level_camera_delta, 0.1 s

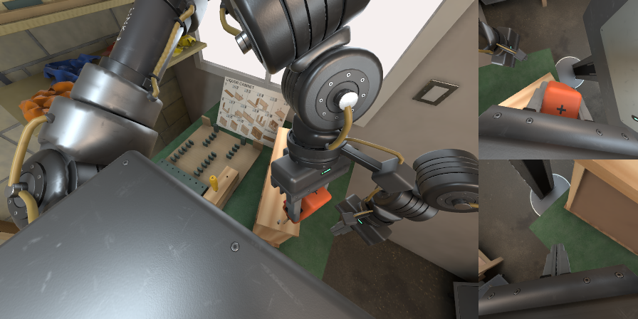R 293 518 98, -22 97 -12, -47 0 88, 0. L 120 290 95, 16 94 -30, -88 0 -47, 42. Base. Head 34 55. Camera 761, 0 82 57, 100 0 0

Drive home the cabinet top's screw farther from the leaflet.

R499500500500500500505 L499499501500500500490 B500500500
